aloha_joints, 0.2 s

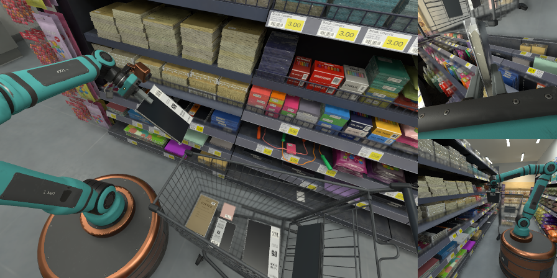R joints -17 -23 129 -49 79 16, 448 -53 946, 23 -71 -67, -14 66 -74, 14. Base. Camera -10 -597 1497, 57 29 -76, 50 -87 4
[-0.300, -0.396, 2.248, -0.856, 1.375, 0.276, 0.13, 0.000, 0.000, 0.000]

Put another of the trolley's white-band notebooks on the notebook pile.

[-0.488, -0.359, 2.291, -0.935, 1.360, 0.367, 0.00, 0.000, 0.000, 0.000]
